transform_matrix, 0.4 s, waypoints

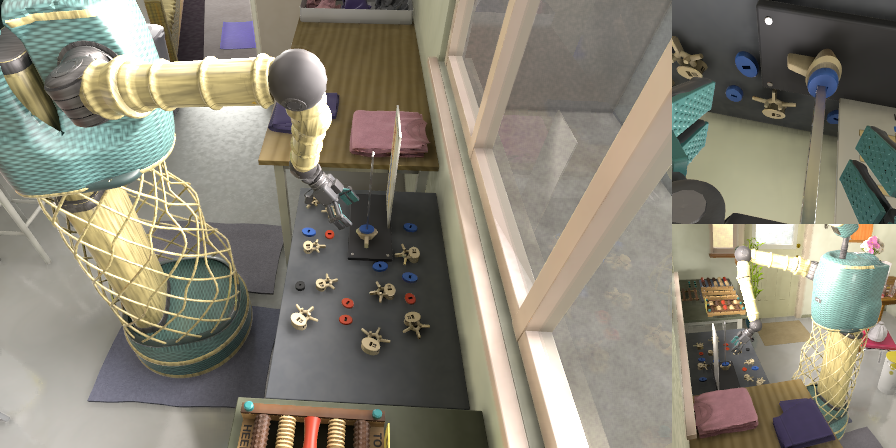R 699 -240 167, 59 -26 -76, 40 92 0, 107. Base. Camera 462 -1223 1171, 13 68 -72, 98 -19 0
matrix: -0.699 0.403 0.590 0.699 0.308 0.915 -0.260 -0.240 -0.645 0.000 -0.764 0.167; gripper: 0.107
base: 0.000 0.000 0.000

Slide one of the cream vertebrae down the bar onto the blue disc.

matrix: -0.486 0.770 0.414 0.675 0.590 0.639 -0.494 -0.292 -0.645 0.004 -0.764 0.180
